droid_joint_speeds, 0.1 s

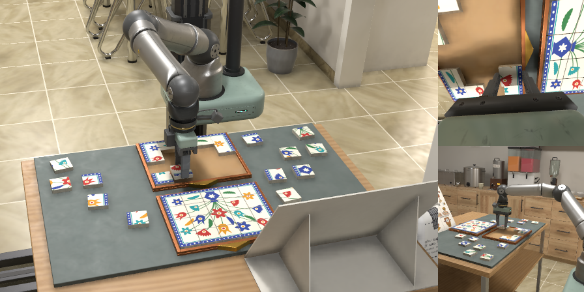R joints 54 60 71 71 -55 84 -80, 625 -222 53, 0 0 -100, 100 0 0, 48. Torso joints 361. Base. Camera 2057 -615 1069, -80 27 -54, 30 95 5

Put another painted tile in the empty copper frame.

[0.00, 0.03, -0.03, 0.04, -0.02, -0.06, 0.02, 0.65, 0.000, 0.000, 0.000, 0.00]
